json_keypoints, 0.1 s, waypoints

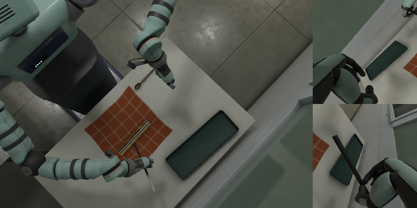R 613 -56 233, 31 -14 -94, 39 92 -1, 0, tips 14 29 91, 16 46 91, 5 37 56. L 441 229 352, 0 0 -100, -100 2 0, 14, tips 14 -21 91, 14 -58 92, 5 -37 62. Base. Camera 580 39 1451, -9 9 -99, 72 70 0
{"right": {"points": [574.9, -38.6, 345.8, 608.7, -64.9, 233.2, 616.5, -46.5, 233.0], "thumb": [14.5, 29.5, 90.8], "index": [15.7, 46.1, 91.4], "middle": [5.5, 37.1, 56.5]}, "left": {"points": [441.4, 228.8, 471.9, 424.4, 229.0, 351.9, 458.0, 228.5, 351.8], "thumb": [14.3, -21.0, 90.9], "index": [14.1, -57.8, 91.9], "middle": [5.5, -36.6, 62.2]}, "base": [0.0, 0.0, 0.000]}

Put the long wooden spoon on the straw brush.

{"right": {"points": [551.0, -9.9, 307.7, 569.5, -48.5, 195.2, 585.0, -35.5, 195.1], "thumb": [15.4, 33.4, 88.8], "index": [16.7, 42.1, 89.5], "middle": [5.5, 37.1, 54.4]}, "left": {"points": [399.7, 239.5, 380.7, 383.7, 239.5, 260.6, 417.1, 238.4, 260.8], "thumb": [13.5, -20.6, 90.9], "index": [13.9, -57.9, 91.8], "middle": [5.5, -36.6, 61.8]}, "base": [0.4, -0.4, 0.000]}
